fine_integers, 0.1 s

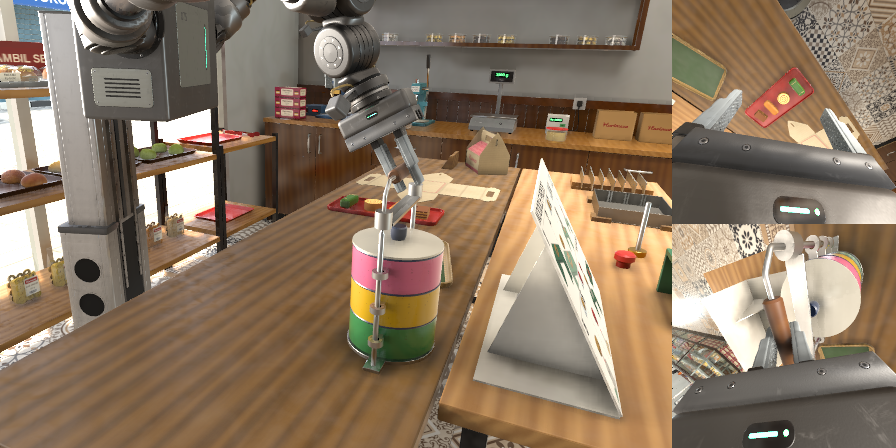R 582 -428 273, 47 -17 -87, -81 29 -50, 19. L 430 260 375, 0 -1 -100, -26 97 0, 110. Camera 505 -1145 436, -4 95 -31, 100 5 3
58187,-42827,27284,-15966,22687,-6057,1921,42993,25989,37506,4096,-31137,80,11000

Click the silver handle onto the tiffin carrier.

58143,-42898,25763,-15971,22668,-6057,0,42965,25966,37510,4097,-31137,79,11000
